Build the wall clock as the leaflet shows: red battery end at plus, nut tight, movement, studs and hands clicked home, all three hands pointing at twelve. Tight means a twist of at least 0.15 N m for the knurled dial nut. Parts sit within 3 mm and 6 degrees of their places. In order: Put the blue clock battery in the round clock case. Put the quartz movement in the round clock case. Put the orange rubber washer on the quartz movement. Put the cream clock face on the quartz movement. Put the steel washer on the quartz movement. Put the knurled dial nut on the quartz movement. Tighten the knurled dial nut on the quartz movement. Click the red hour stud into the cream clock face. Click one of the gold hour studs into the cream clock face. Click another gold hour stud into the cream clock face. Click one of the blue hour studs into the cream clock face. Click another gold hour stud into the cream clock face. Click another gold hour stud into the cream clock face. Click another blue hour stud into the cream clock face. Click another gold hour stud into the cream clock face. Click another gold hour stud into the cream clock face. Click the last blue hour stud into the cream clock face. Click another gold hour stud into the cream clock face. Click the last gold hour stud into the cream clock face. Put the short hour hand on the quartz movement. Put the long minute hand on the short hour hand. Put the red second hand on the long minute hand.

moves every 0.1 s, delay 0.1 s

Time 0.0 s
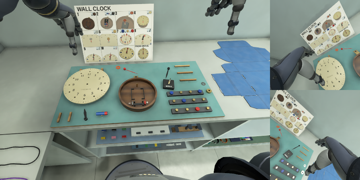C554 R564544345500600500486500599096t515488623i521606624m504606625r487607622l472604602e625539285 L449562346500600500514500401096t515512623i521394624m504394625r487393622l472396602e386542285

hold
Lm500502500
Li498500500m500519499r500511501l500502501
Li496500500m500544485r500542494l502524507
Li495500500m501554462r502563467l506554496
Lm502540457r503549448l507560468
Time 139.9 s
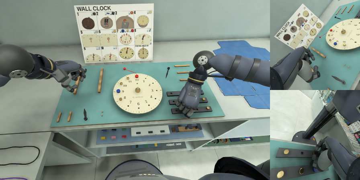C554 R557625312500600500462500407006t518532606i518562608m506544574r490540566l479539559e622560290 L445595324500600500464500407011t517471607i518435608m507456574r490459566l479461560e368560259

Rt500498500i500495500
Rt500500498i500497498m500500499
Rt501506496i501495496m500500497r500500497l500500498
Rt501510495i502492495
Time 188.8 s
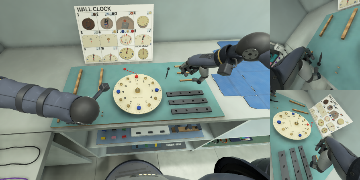C554 R558598334500600500434500575010t518529607i517565608m506544574r490540566l478539559e634551265 L446623301500600500588500453016t517475607i517431608m507456574r490459566l479461560e392557291

R512495495500518500500
R504498498
hold
hold
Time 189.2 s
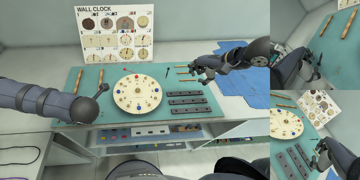C553 R563596332500600500452500588010t518529607i517565608m506544574r490540566l478539559e636552259 L446623301500600500588500453016t517475607i517431608m507456574r490459566l479461560e392557291

hold
hold
L500507501500501500500t501495500i501505500e504494503
L500513503e506491505
L500513502t500496500i500505500
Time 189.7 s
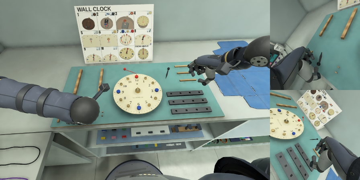C553 R563596332500600500451500587010t518529607i517565608m506544574r490540566l478539559e636552259 L446624301500600500588500452015t517474607i517432608m507456574r490459566l479461560e393556291

L500510501i501505500
L499506500t500499500i501505500
Lt500498500i501505500
Lt500497500i500505500
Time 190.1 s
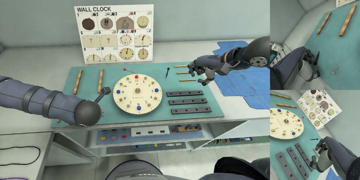C554 R563596332500600500451500587010t518529607i517565608m506544574r490540566l478539559e636552259 L446629302500600500588500452007t517470607i518439608m507456574r490459566l479461560e394556292

Lt500496500i500505500
Lt500500499i500501500
Lt501497497i501504497m500500499r500500499l500500499
Lt501493496i502507495m500500497r500500497l500500497
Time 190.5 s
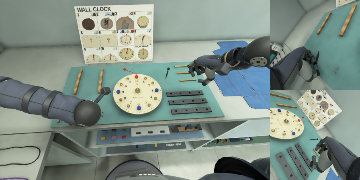C554 R563596332500600500451500587010t518529607i517565608m506544574r490540566l478539559e636552259 L446629302500600500588500452003t517468607i518442609m507456574r490459566l479461560e393556292

Lt501490495i502509494l501500497
Lt500493497i501508495m500500497r500500497
L501498500t499495498i500507497m500500497r500500497l501499497
L503491501500501500500t499497499i501506498m500500497
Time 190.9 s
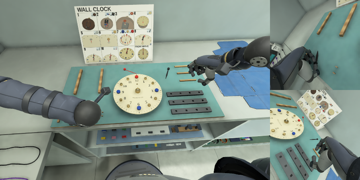C554 R563596332500600500451500587010t518529607i517565608m506544574r490540566l478539559e636552259 L446629302500600500588500452002t519466606i519443608m507456571r490460563l479461557e393556292

Re500501500 L507483504500502500500i501506497m500500497r500500497l500500498e507480506
L519480511500503500500m500500497r500500497l500500498e520473514
L534482518500505500500m500500497l500500498e534472521
L546485525500507500500m500500497r500499497l500499498e546473524
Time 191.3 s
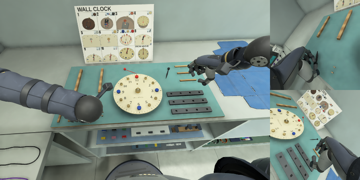C553 R563596332500600500451500587010t518529607i517565608m506544574r490540566l478539559e636552259 L450622304500600500586500450002t518466606i518443608m507456567r490460559l479460554e398549295

L552486529500508500500e547484521
L555486530500509500500t500495498i502507496m500499498l500499499e544499518
L554487530500509500500t500494497i502508495r499499499l500499499e543501514
L551488529500508500500t500493496i502509494
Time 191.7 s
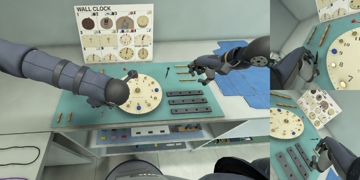C554 R563596332500600500451500587010t518529607i517565608m506544574r490540566l478539559e636552259 L471616316500600500580500440002t518466606i519443608m507456564r490459557l479459552e417543304

L548489527500508499500t500492496i501510494r499498499
L544489524501507499500t500491496i502511493
L537491520501506499500i502512493
L528494516501505500500e522503502
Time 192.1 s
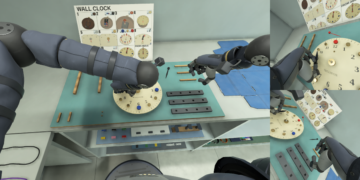C554 R563595332500600500451500587010t518529607i517565608m506544574r490540566l478539559e636551259 L493611327500600499573500431002t518466606i520443608m507455563r490457556l478459551e434541308

L521497513501503500500e515510502
L512499507t501492496i498510493e507515502
L504500503500501499500t501496498i498507495e499511501
Lt501497499i499506496e498509501
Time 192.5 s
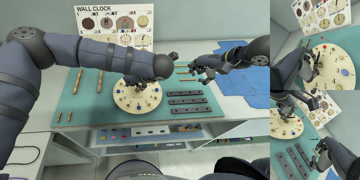C554 R563596332500600500451500587010t518529607i517565608m506544574r490540566l478539559e636552259 L502609333499600500569500428002t517466606i521443609m507455563r490457556l478459551e442545309

Re500499500 L500500500
Lt500496497i500505497
hold
hold
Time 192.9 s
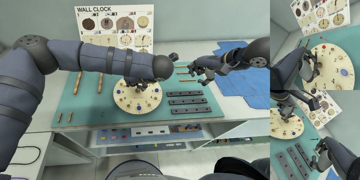C554 R563596332500600500451500587010t518529607i517565608m506544574r490540566l478539559e636552259 L503610333500600500569499427002t518467607i519444608m507455563r490457556l478459551e441549309

hold
L499500500500507500500
L499500500500515500500
L498500500500518500500
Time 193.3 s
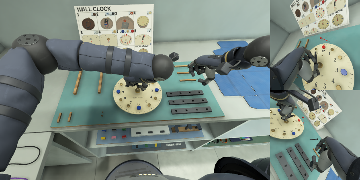C554 R563596332500600500451500587010t518529607i517565608m506544574r490540566l478539559e636552259 L503610333500600500566500425002t518467607i519444608m507455563r490457556l478459551e440548309

L499500499500518500500
L499500499500517500500
L499500500500516500500
L500501500500510499500
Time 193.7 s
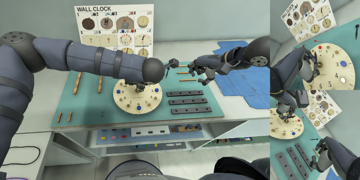C554 R563596332500600500451500587010t518529607i517565608m506544574r490540566l478539559e636552259 L502610333500600500547500411002t518467607i519444608m507455563r490457556l478459551e434547309

L500503500
L500505500
L500507500500500500500
L500507500
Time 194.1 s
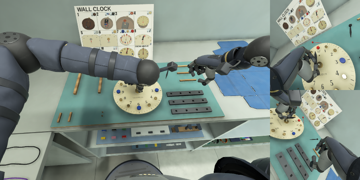C554 R563596332500600500451500587010t518529607i517565608m506544574r490540566l478539559e636552259 L502611333500600500536500407002t518467607i519444608m507455563r490457556l478459551e432547308

L500507500
L500507499
L500507499
hold
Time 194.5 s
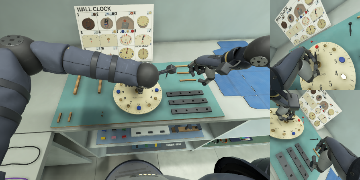C554 R563596332500600500451500587010t518529607i517565608m506544574r490540566l478539559e636552259 L502614333500600500536500407002t518467607i519444608m507455563r490457556l478459551e432549308

Lt499495497i501506497
hold
hold
L499502499t500492496i502509495r500500501l500500501
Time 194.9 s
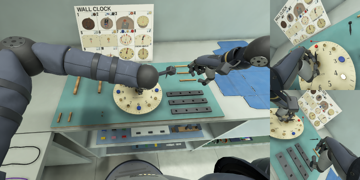C554 R563596332500600500451500587010t518529607i517565608m506544574r490540566l478539559e636552259 L502615333500600500536500407002t518466607i518443608m507455563r490457556l478459551e432550308

L499503499t501487493i503514492m500500501
Lt501484491i503516489
L500503500t502482490i504518488m500499500r500500499
Lt502481489i504519487m500500499l501500499
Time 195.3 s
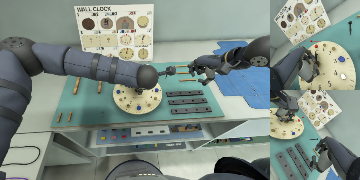C554 R563596332500600500451500587010t518529607i517565608m506544574r490540566l478539559e636552259 L502615333500600500536500407002t518466606i519443608m507455564r490457557l478459552e432550308

Lm500500499
hold
hold
L499503499500498501500
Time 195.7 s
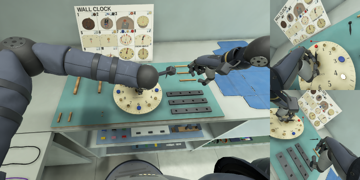C553 R563596332500600500451500587010t518529607i517565608m506544574r490540566l478539559e636552259 L502615333500600500536500407002t518466606i519443608m507455563r490457556l478459551e432550309

L499503499500495501500e505500501
Re500500500
L499503499500498500500
hold
